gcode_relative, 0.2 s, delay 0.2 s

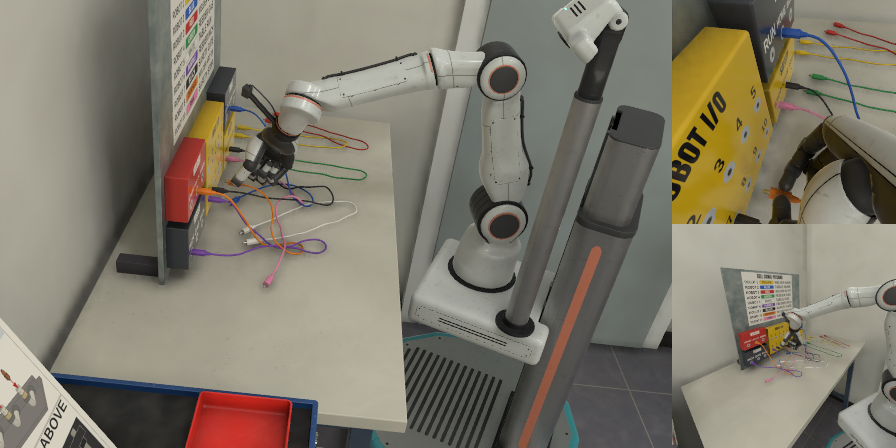R 635 247 69, 34 51 -79, 32 -86 -41, 0, tips 25 51 155, 27 78 157, 10 65 88, -15 62 79, -31 59 72. Base. Camera -102 1474 918, 30 -78 -55, -90 -42 11

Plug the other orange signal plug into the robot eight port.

G91 G1 X8.1 Y3.0 Z-0.1 A0.1 B0.1 C0.1 S0.0
